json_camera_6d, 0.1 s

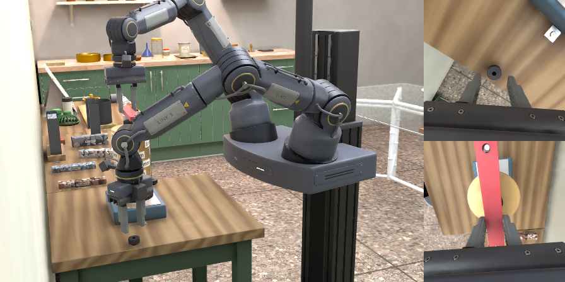R -245 -96 1488, 2 97 25, -95 10 -30, 27. L -201 213 1309, 2 97 25, 66 -21 73, 43. Base. Camera 589, -2 -97 -25
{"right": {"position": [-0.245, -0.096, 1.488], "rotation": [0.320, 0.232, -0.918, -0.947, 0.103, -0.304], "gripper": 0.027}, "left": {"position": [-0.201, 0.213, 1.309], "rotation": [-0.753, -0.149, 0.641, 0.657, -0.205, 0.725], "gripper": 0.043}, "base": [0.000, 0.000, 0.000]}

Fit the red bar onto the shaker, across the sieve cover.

{"right": {"position": [-0.245, -0.089, 1.490], "rotation": [0.323, 0.232, -0.918, -0.946, 0.105, -0.306], "gripper": 0.019}, "left": {"position": [-0.201, 0.238, 1.314], "rotation": [-0.753, -0.149, 0.641, 0.657, -0.205, 0.725], "gripper": 0.043}, "base": [0.000, 0.000, 0.000]}
